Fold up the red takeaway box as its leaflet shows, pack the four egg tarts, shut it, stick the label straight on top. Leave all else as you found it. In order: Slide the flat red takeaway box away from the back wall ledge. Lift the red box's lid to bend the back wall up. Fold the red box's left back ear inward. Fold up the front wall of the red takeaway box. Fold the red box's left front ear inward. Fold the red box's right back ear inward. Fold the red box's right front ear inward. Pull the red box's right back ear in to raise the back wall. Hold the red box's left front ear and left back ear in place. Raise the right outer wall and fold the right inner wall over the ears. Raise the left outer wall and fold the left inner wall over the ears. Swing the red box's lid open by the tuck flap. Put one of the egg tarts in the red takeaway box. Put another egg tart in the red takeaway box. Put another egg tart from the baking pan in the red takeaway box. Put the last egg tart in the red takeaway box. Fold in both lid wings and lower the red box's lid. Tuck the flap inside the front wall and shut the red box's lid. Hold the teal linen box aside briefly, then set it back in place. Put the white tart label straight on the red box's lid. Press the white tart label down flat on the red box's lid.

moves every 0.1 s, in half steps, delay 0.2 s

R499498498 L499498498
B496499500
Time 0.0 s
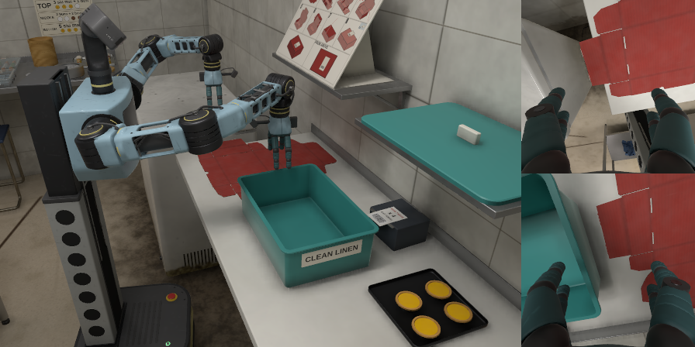C529 R512649552500600500486500599112t519434631i519566631m481566631r481434631e463604494 L453639640500600500514500401112t519566631i519434631m481434631r481566631e391597682

B486497500
R495498497 L495498497 B473494500
B460491500
B449489500
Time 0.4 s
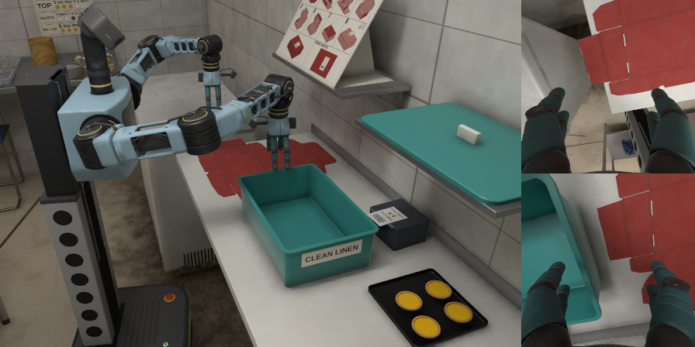C529 R508650551499600499486500599112t519434631i519566631m481566631r481434631e457604492 L449640639499600500514500401112t519566631i519434631m481434631r481566631e385597680

B442487500
B440486499
B441487499
B444488500
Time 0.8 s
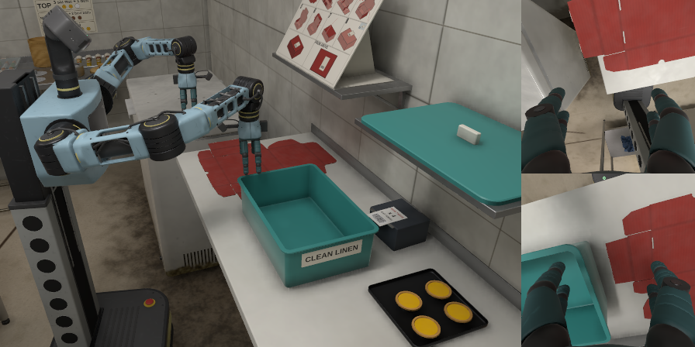C529 R484649541500600500486500599112t519434631i519566631m481566631r481434631e434604484 L425639630500600500514500401112t519566631i519434631m481434631r481566631e362597671

B451489500
B461491500
B473494500
B487497500
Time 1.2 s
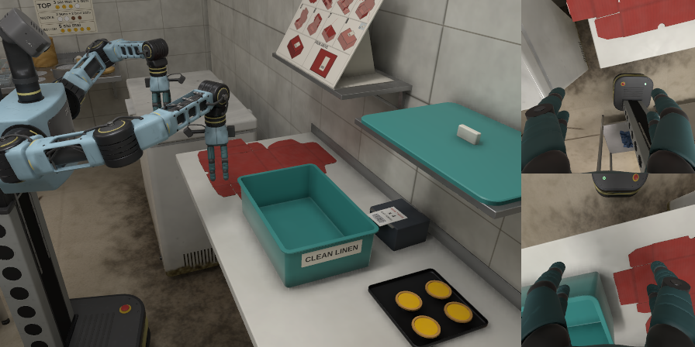C529 R463649533500600500486500599112t519434631i519566631m481566631r481434631e414604476 L404639622500600500513500401112t519566631i519434631m481434631r481566631e342597664

B501503507
B514511522
B525520540
B532527553
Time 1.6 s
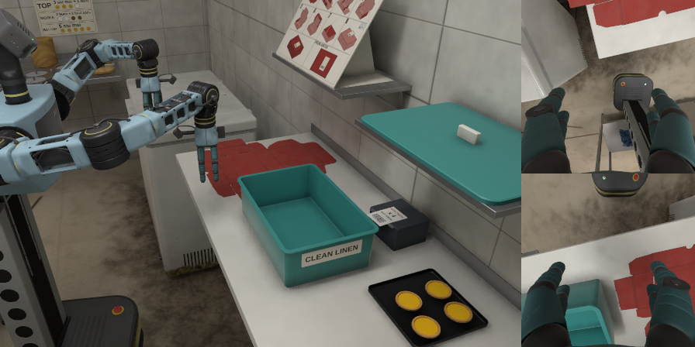C529 R462649537500600500484500599112t519434631i519566631m481566631r481434631e414604480 L401639624500600500516500401112t519566631i519434631m481434631r481566631e338597665

B534529558
B531527553
B524520540
B513511522
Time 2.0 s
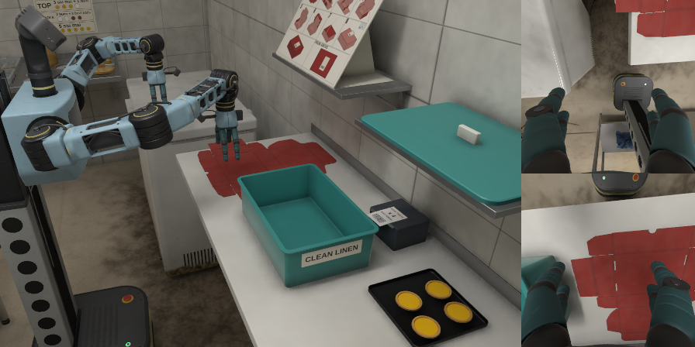C529 R473650577500600499468501595112t519434631i519566631m481566631r481434631e434604510 L399640652500600499532499405112t519566631i519434631m481434631r481566631e328597680

hold
hold
hold
hold
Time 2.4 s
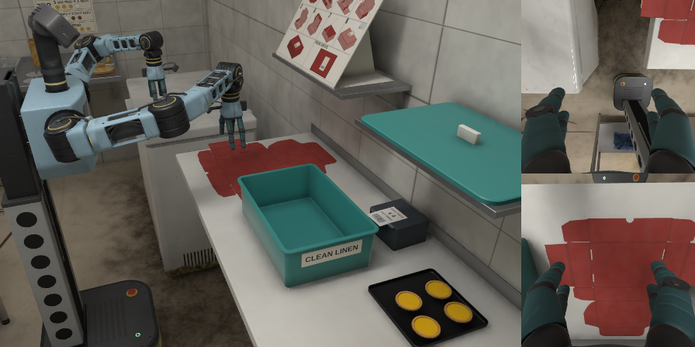C529 R473649584500600500465500594112t519434631i519566631m481566631r481434631e438604516 L396639657500600500535500406112t519566631i519434631m481434631r481566631e326597684

hold
hold
hold
hold
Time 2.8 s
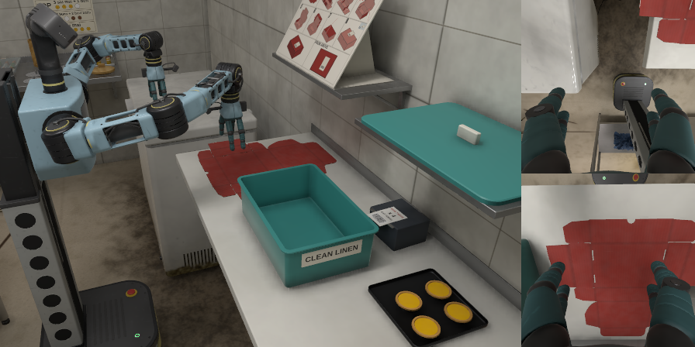C529 R473649585500600500465500594112t519434631i519566631m481566631r481434631e438604517 L396639658500600500535500406112t519566631i519434631m481434631r481566631e326597684

hold
hold
hold
R499494498 L499494498
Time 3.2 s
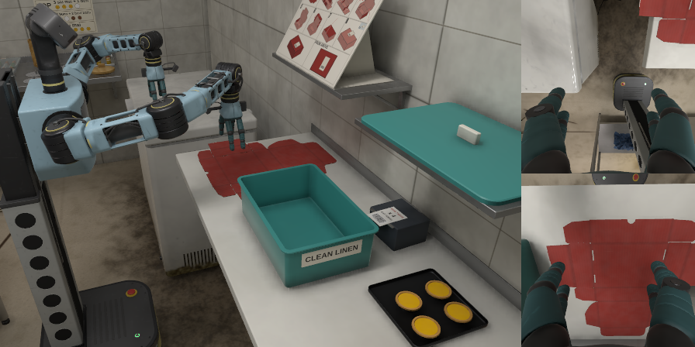C529 R473649584500600500465500594112t519434631i519566631m481566631r481434631e438604517 L396639657500600500535500406112t519566631i519434631m481434631r481566631e326597684

R499480498e500482502 L499478498e502480499
R499460498e499464504 L499460498e502462499
R499442498e499450504 L499442498e504448499
R497434497e499444504 L499434498e504440499
